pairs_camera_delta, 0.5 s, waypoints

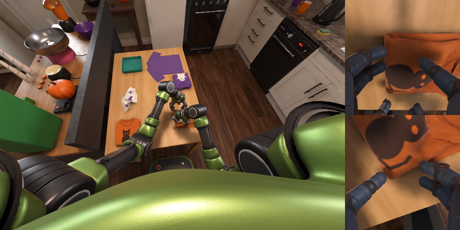R 58 50 806, 0 38 93, 97 22 -8, 43, tips 0 -31 145, 12 30 147, -12 30 147. L 40 -52 854, 2 50 87, 100 -8 3, 43, tips 0 31 146, 12 -30 147, -12 -29 147. Base. Camera 822, 0 -44 -90

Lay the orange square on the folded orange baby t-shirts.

R: position x=-10 y=+20 z=+48 rotation rx=+0.9 ry=-1.1 rz=-1.6 grip=+1 thumb thumb_x=+0 thumb_y=+0 thumb_z=+0 index index_x=+0 index_y=+0 index_z=+0 middle middle_x=+0 middle_y=+0 middle_z=+0 | L: position x=-9 y=+25 z=+46 rotation rx=+0.1 ry=-0.4 rz=-0.3 grip=+1 thumb thumb_x=+0 thumb_y=+0 thumb_z=+0 index index_x=+0 index_y=+0 index_z=+0 middle middle_x=+0 middle_y=+0 middle_z=+0 | base forward=+0 left=+0 turn_left=+0.0
